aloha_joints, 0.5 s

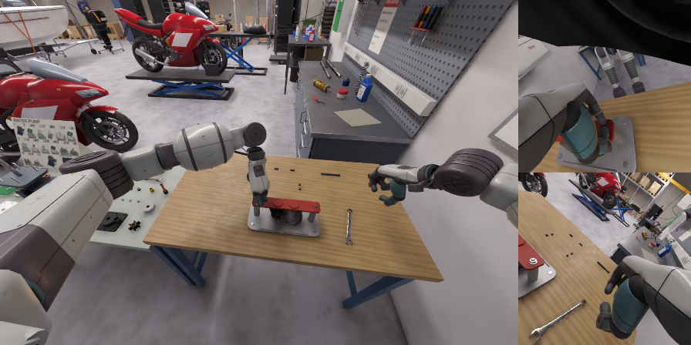R joints 75 81 -70 123 60 -52 34, 594 -364 179, 0 -1 -100, 96 26 0, 8, tips 24 38 133, 26 78 135, 9 54 93. L joints 83 35 -78 95 108 -94 -95, 565 68 116, 0 0 -100, 90 43 0, 0, tips 24 -42 134, 27 -70 136, 9 -56 79. Torso joints 530. Base. Camera 157 10 670, 71 9 -70, 12 -99 0
[1.441, 0.610, -1.366, 1.662, 1.890, -1.634, -1.657, 0.00, 0.024, -0.042, 0.134, 0.027, -0.070, 0.136, 0.009, -0.056, 0.079, 1.305, 1.406, -1.228, 2.140, 1.046, -0.907, 0.598, 0.07, 0.024, 0.038, 0.133, 0.026, 0.078, 0.135, 0.009, 0.054, 0.093, 0.530, 0.000, 0.000, 0.000]

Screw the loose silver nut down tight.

[1.441, 0.611, -1.366, 1.662, 1.890, -1.634, -1.657, 0.06, 0.024, -0.039, 0.133, 0.026, -0.077, 0.136, 0.009, -0.054, 0.088, 1.305, 1.406, -1.228, 2.140, 1.046, -0.907, 0.598, 0.07, 0.024, 0.038, 0.133, 0.026, 0.079, 0.135, 0.009, 0.054, 0.092, 0.530, 0.000, 0.000, 0.000]
